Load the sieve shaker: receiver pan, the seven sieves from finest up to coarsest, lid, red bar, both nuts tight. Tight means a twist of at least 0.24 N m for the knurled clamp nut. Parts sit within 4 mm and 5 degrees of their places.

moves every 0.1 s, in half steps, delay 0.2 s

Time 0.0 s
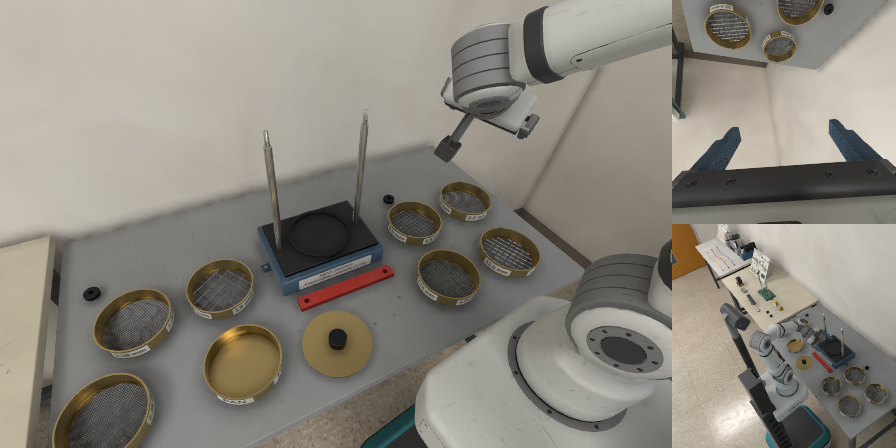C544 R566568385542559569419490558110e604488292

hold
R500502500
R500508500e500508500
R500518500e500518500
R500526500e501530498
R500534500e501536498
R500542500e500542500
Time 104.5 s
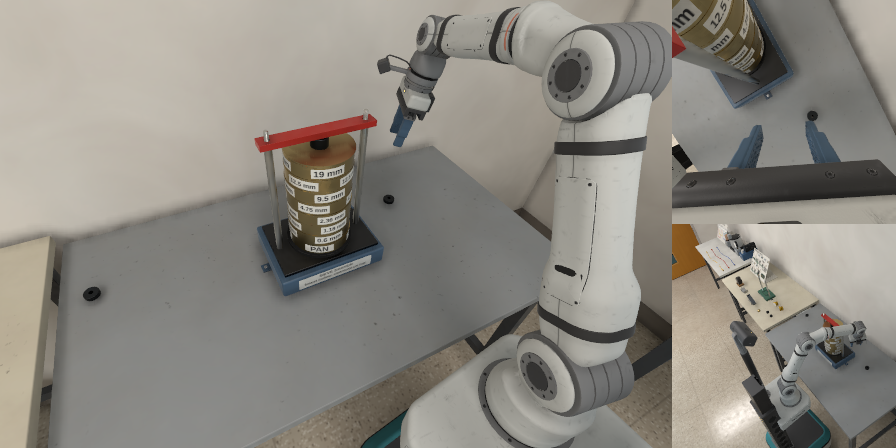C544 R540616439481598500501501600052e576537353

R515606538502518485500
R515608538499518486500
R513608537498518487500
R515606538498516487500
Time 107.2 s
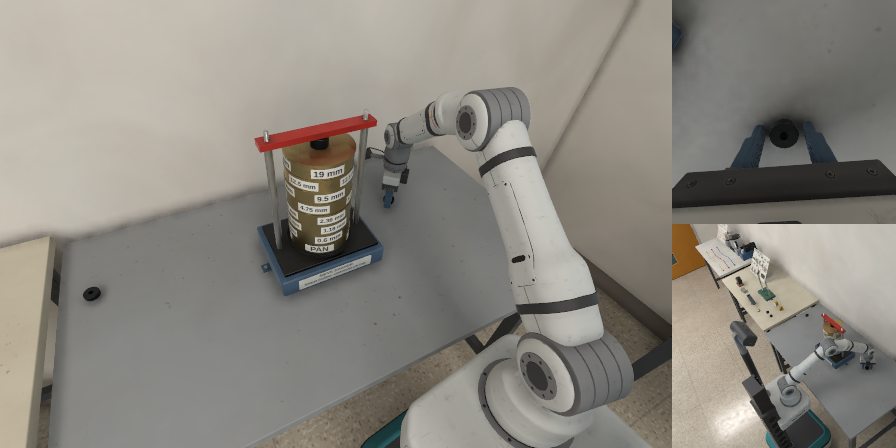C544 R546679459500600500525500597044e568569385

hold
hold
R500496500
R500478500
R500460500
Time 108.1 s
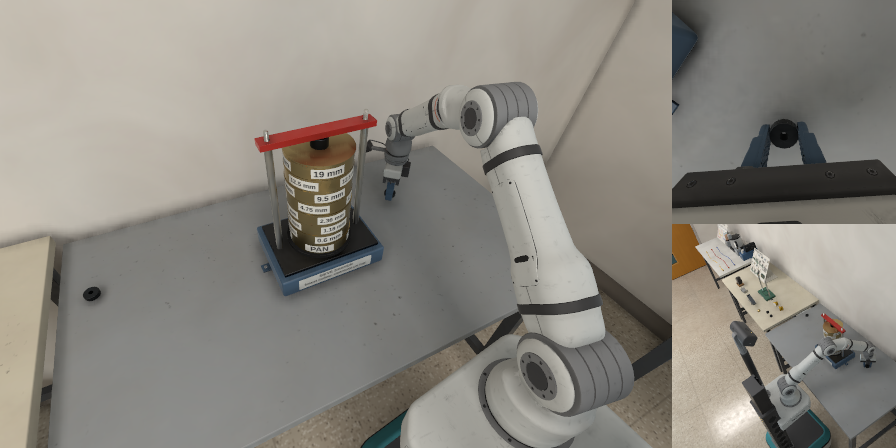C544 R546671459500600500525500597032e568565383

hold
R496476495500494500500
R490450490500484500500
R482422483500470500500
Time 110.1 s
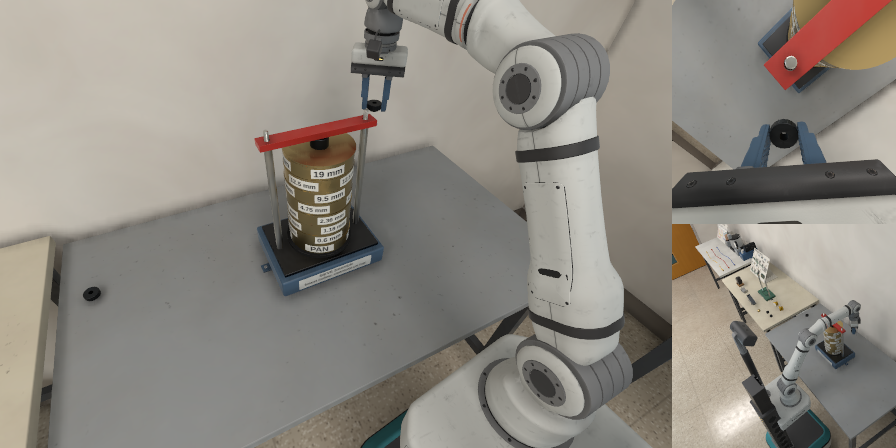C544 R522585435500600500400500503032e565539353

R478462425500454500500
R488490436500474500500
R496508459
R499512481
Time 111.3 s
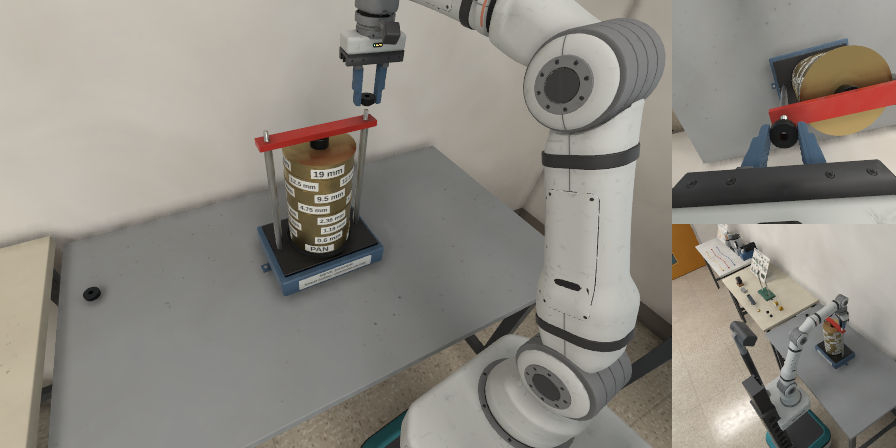C544 R518579418500600501405500469032e567533341

R500512500
R500514500
R500518500
R500516500
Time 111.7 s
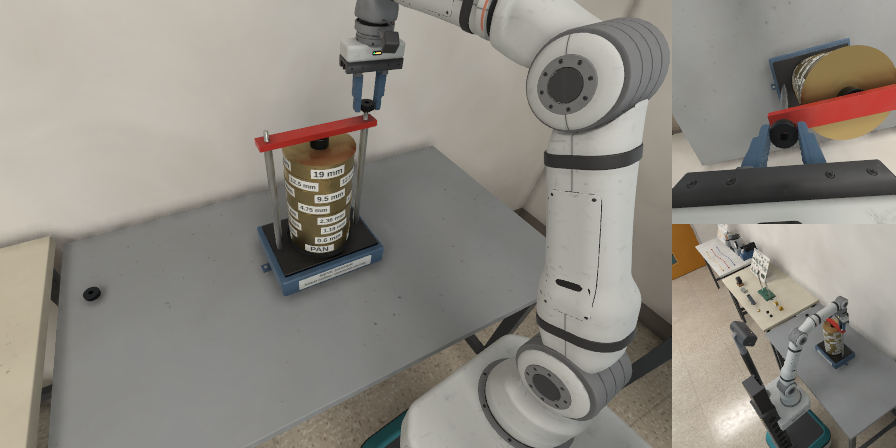C544 R518582418500600501405500469032e567533340

R500508500500498500500
hold
R500502500500500500500
R499500502
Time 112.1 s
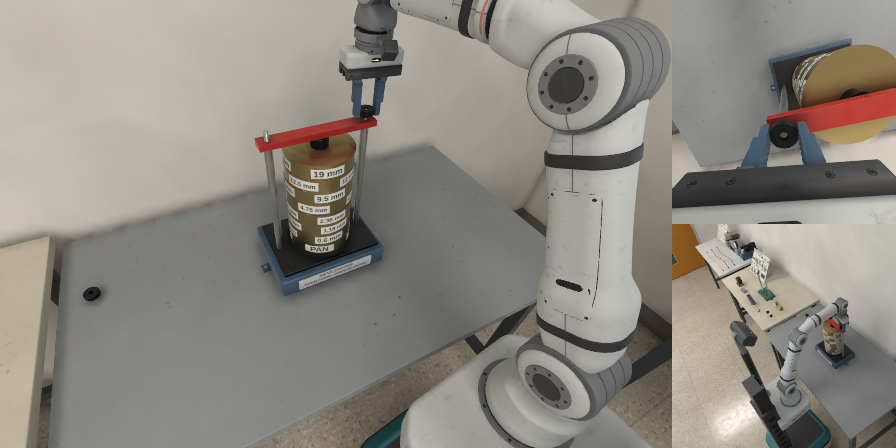C544 R518585418500600500405500468032e567533340

R499500502500508500500
R499500502500550500500
R499500502500596500500
R499500502500620500500
R501500503500624500500
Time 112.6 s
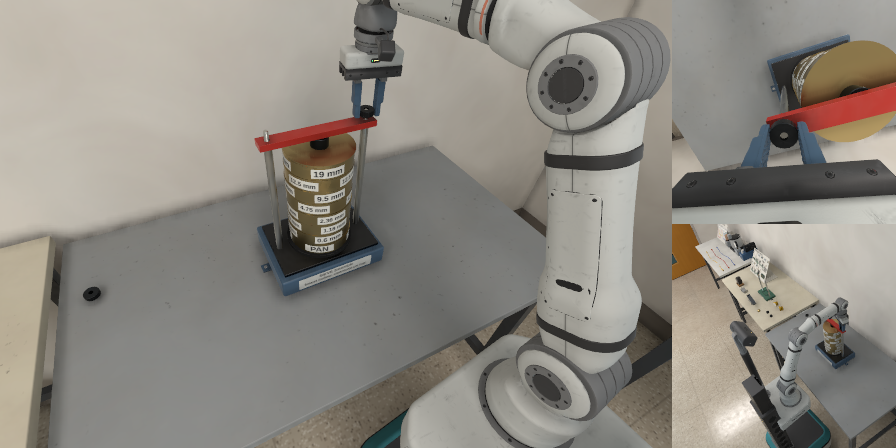C544 R518585418500600500402500481032e567533340

R501500503500626500500
R502500501501626498500
R502500501501626498500
R502500501500626500500
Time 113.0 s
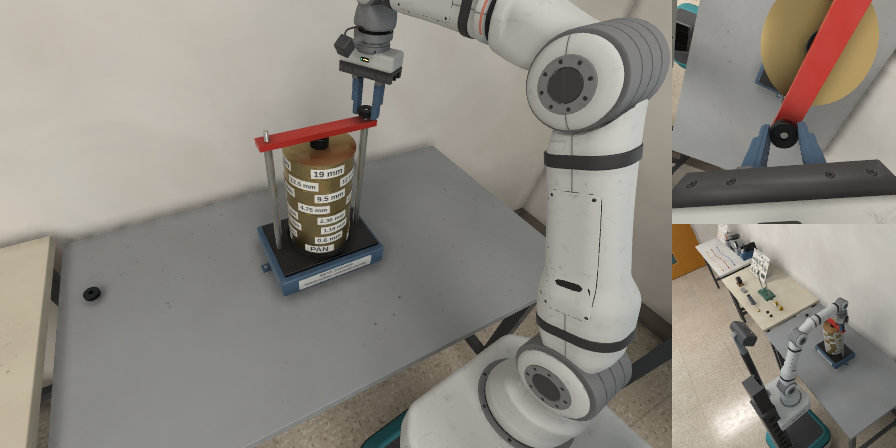C544 R518585418500600500422500563032e567533340

R502500501500626500500
R502500501501624498500
R500500500500624500500
R501500498500624500500
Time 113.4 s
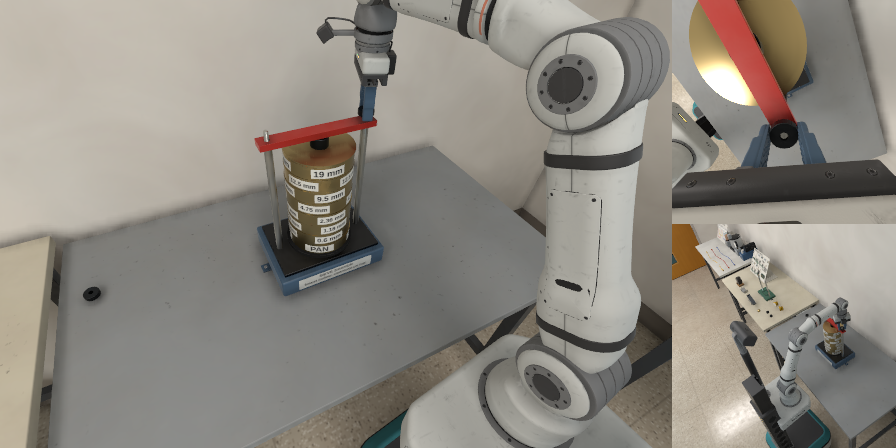C544 R518585418500600500501500600032e567533340

R501500498500624500500
R501500498500624500500
R501500498498626499500
R501500498498626499500
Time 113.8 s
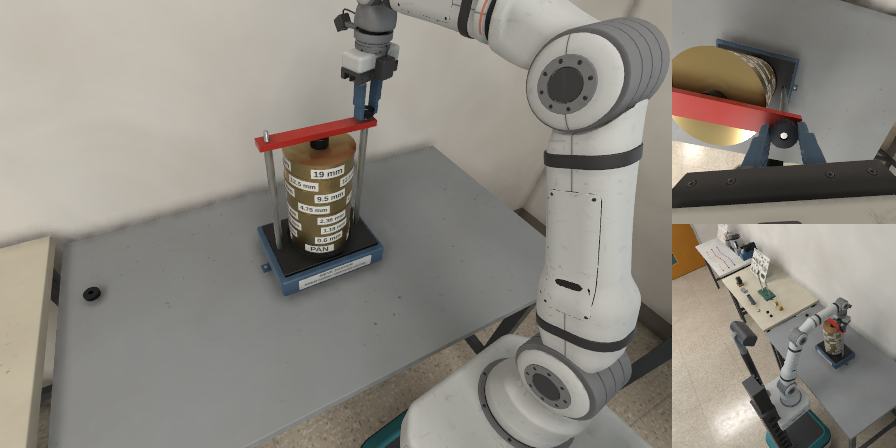C544 R518585418500600500579500562032e567532340

R500500500500624500500
R498500499500624500500
R498500499500624500500
R498500499500624500500
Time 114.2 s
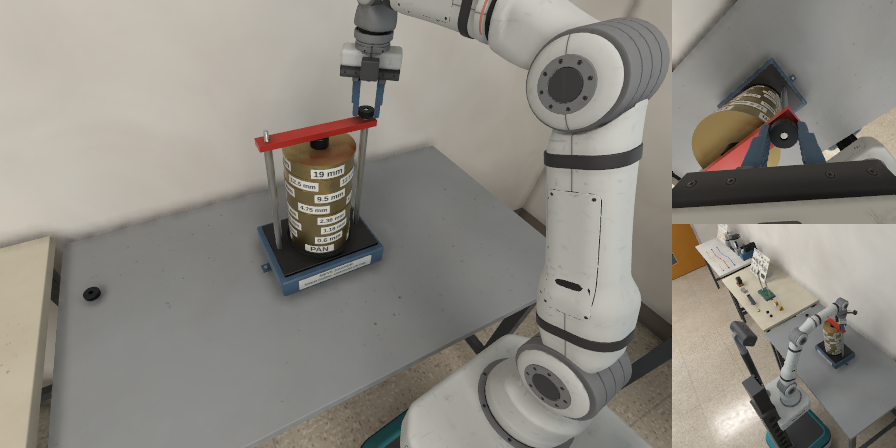C544 R518585418500600500597500477032e567533340

R498500499500624500500
R498500499500624500500
R498500499500624500500
R497500501500624500500
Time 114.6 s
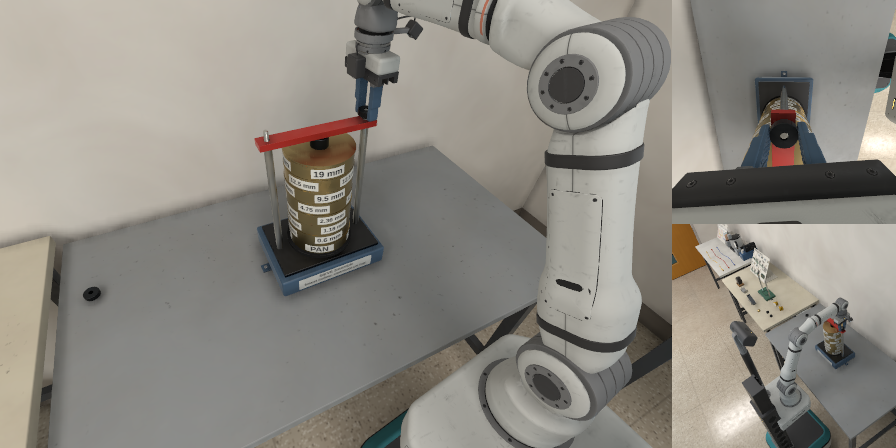C544 R518585418500600500543500410032e567532340

R497500501500626500500
R499500502500618500500
R499500502500574500500
R499500502500530500500
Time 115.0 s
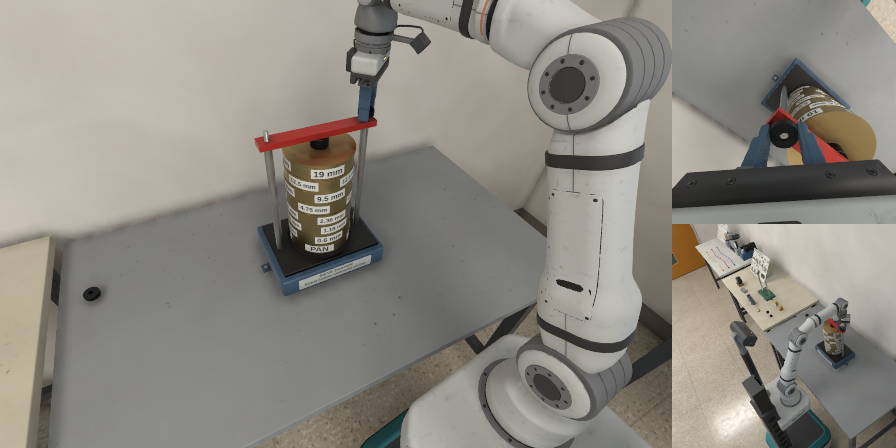C544 R518585418500600500457500410032e567532340

hold
hold
R499500502500498500511
hold
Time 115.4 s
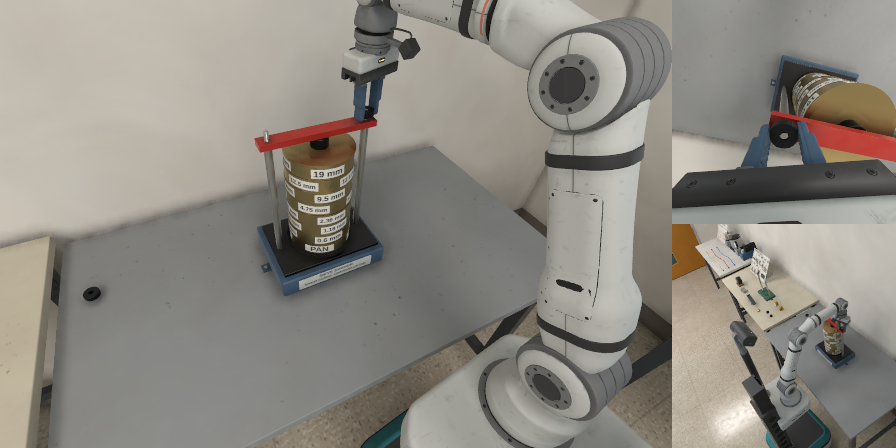C544 R518585418500600500429500429032e567532340

hold
hold
R500498500500492500500
R501498498500452500500
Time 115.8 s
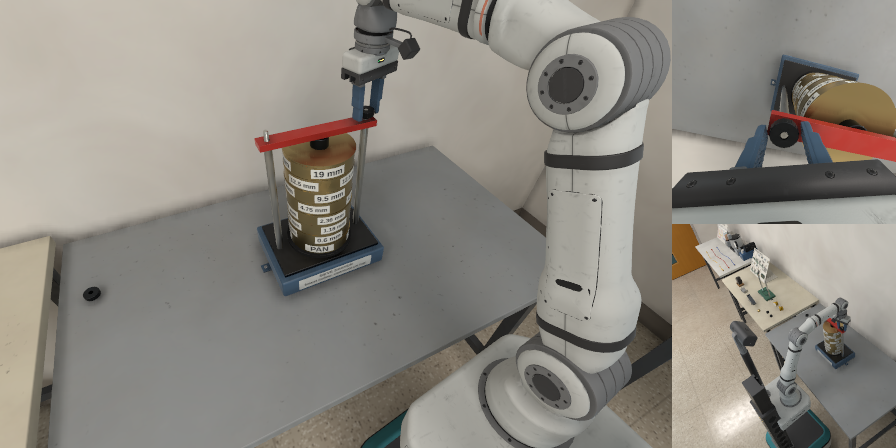C544 R518585418500600500429500429043e567533340

R501498498500410500500
R501498498500386500500
R500498500500382500500
R500498500500382500500
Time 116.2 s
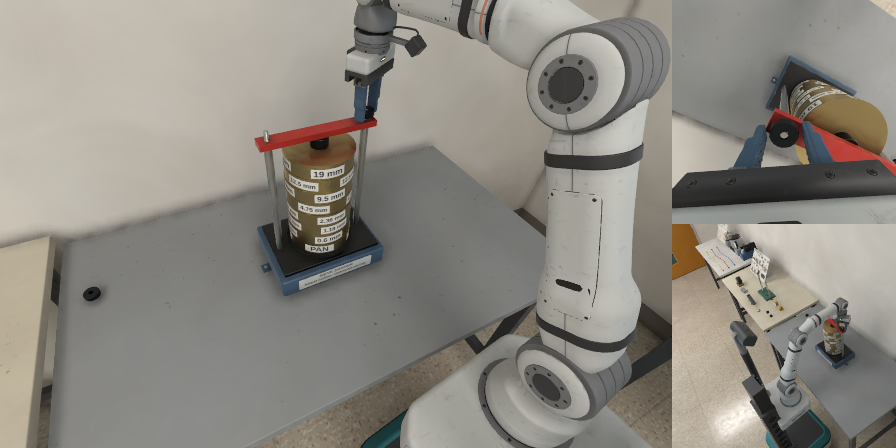C544 R518585418500600500456500410043e567532340

R500500500498382499500
R500500500498382499500
R500500500499382502500
R500500500499382502500
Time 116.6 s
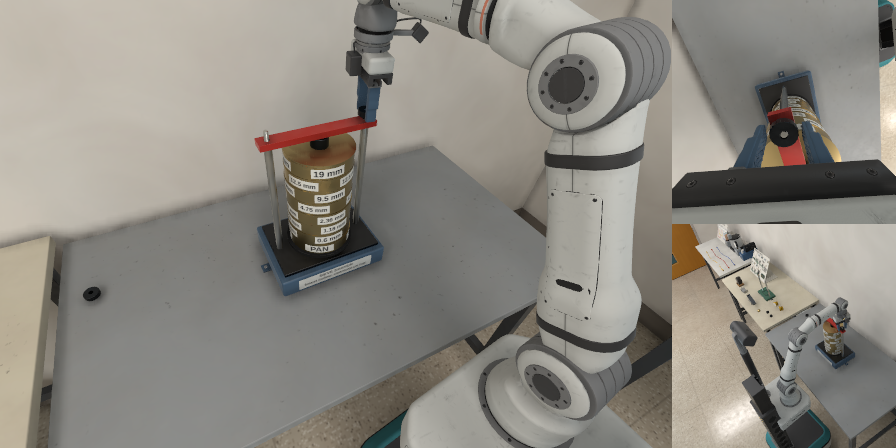C544 R518585418500600500538500408043e567533340

R501500498500382500500
R500500500500382500500
R500498500500382500500
R502498501500382500500
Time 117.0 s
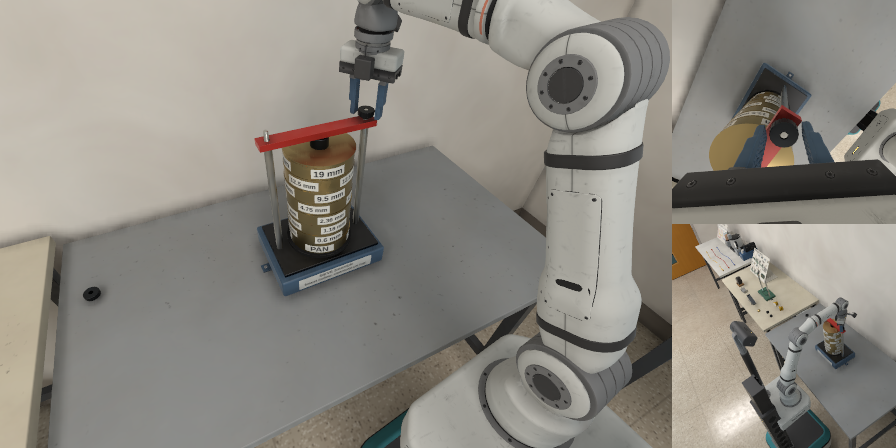C544 R518585418500600500598500478043e567533340

R500500500500382500500
R500500500500382500500
R501500498500382500500
R501500498500382500500
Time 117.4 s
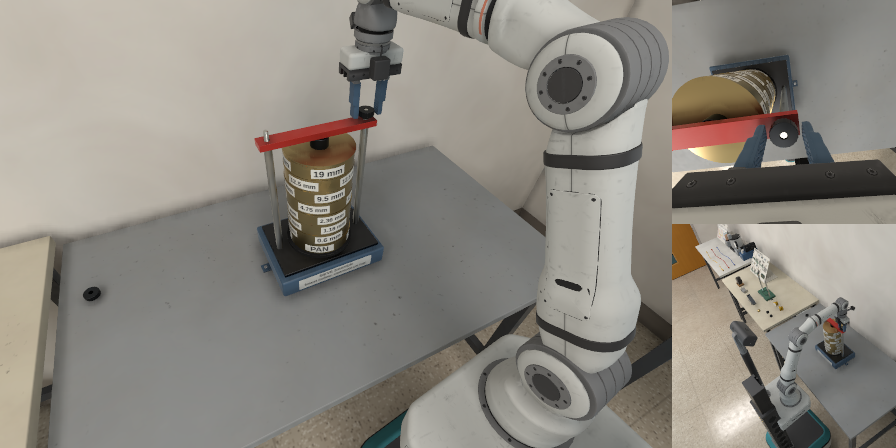C544 R518585418500600500587500550043e567533341

R500500500500382500500
R500500500500382500500
R500500500500382500500
R500500500500382500500
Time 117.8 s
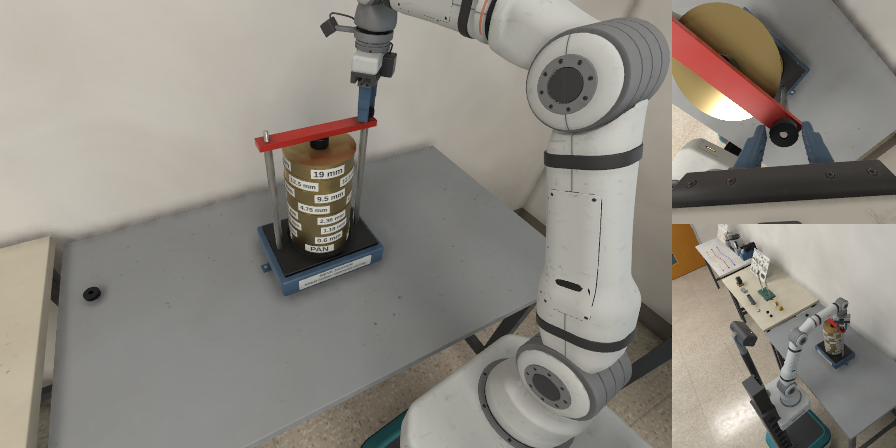C544 R518585418500600500520500598043e567533341

R500498500500382500500
R500500500500380500500
R500500500500388500475
R500500500500428500500
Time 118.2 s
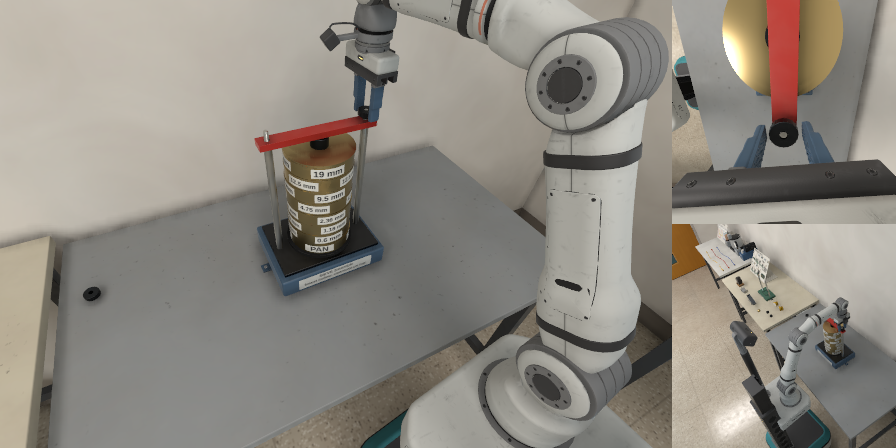C544 R518585418500600500440500580043e567533341

hold
hold
hold
hold
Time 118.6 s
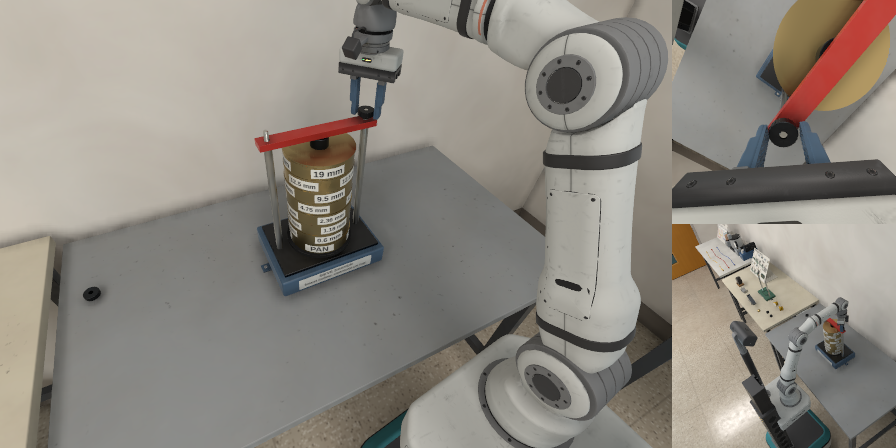C544 R518585418500600500407500538034e567533341

R500498500500508500500
R500498500500546500500
R500498500502590501500
R500500500500614500500
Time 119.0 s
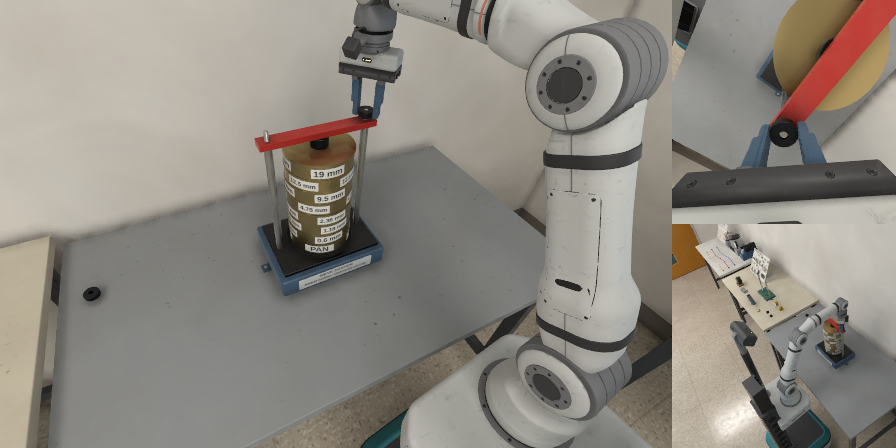C544 R518585418501600500410500543033e567533341

R500500500500618500500
R500500500500618500500
R500500500500618500500
R500500500501618498500
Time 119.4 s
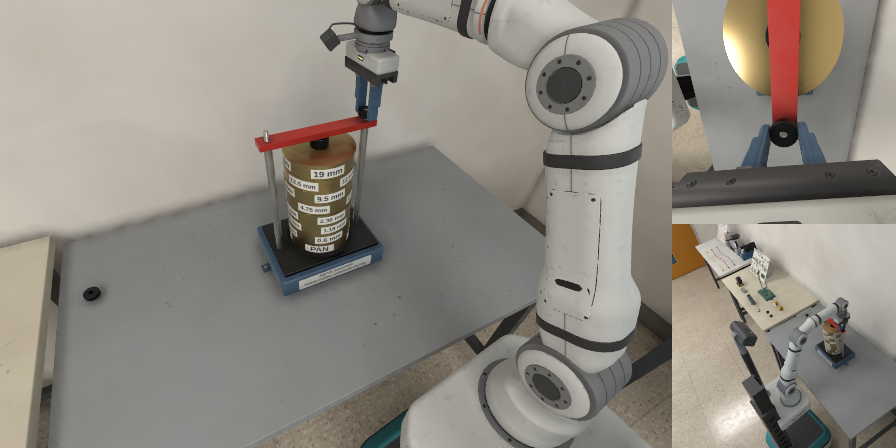C544 R518585418500600500458500591033e567533341

R500500500501618498500
R500500500501618498500
R500500500501618498500
R500500500501618498500
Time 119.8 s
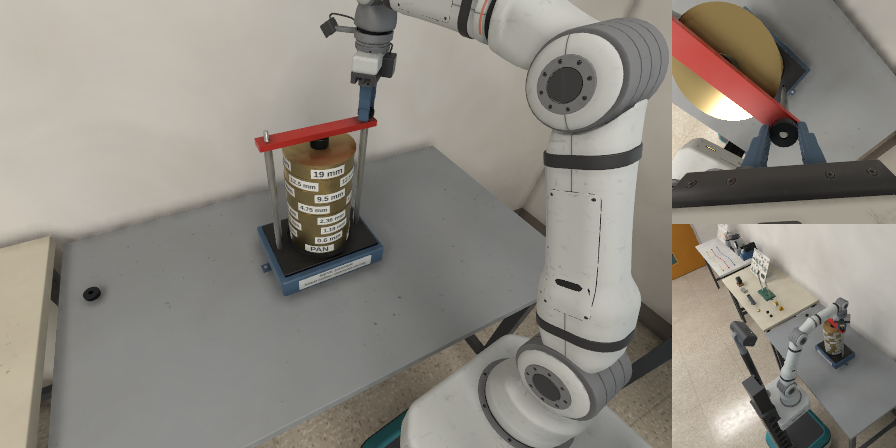C544 R518585418500600500549500587033e567533341

R500500500501618498500
R500500500501618498500
R500498500501618498500
R500498500499618497500
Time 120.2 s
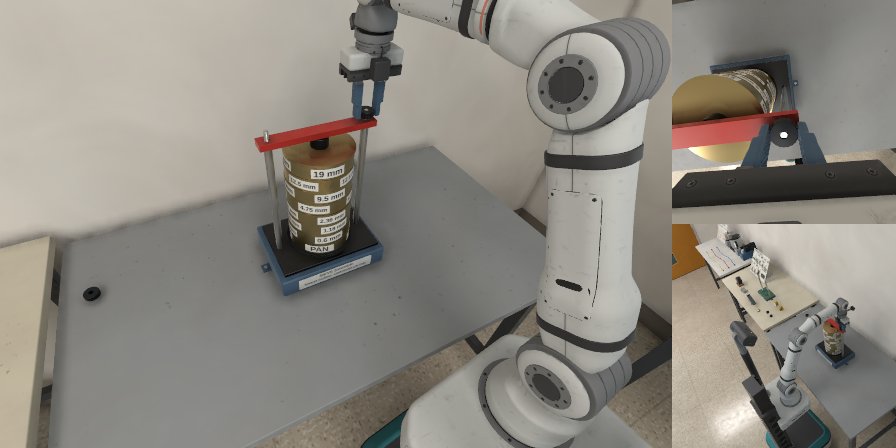C544 R518585418500600500595501531033e567533340

R500500500499618497500
R500500500499618497500
R500500500498618499500
R500500500498618499500
